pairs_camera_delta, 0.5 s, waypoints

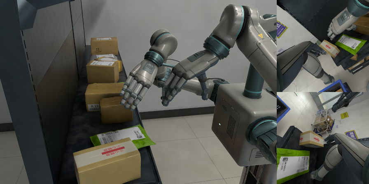R -13 28 745, -48 79 38, -18 33 -92, 93, tips 15 -18 118, 21 112 115, 4 113 118, -13 114 115, -28 109 93. L 124 13 608, 0 90 43, 99 -6 12, 93, tips 15 10 122, 21 -103 119, 4 -105 123, -13 -106 119, -28 -102 98. Camera 534, 0 -90 -43

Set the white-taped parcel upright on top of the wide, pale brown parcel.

R: position x=-42 y=+98 z=-97 rotation rx=+8.2 ry=-33.2 rz=-3.4 thumb thumb_x=+0 thumb_y=+0 thumb_z=+0 index index_x=+0 index_y=+0 index_z=-1 middle middle_x=+0 middle_y=+1 middle_z=-1 ring ring_x=+0 ring_y=+0 ring_z=-1 little little_x=+0 little_y=+0 little_z=+0 | L: position x=+0 y=+0 z=+0 rotation rx=+0.1 ry=+0.0 rz=+0.0
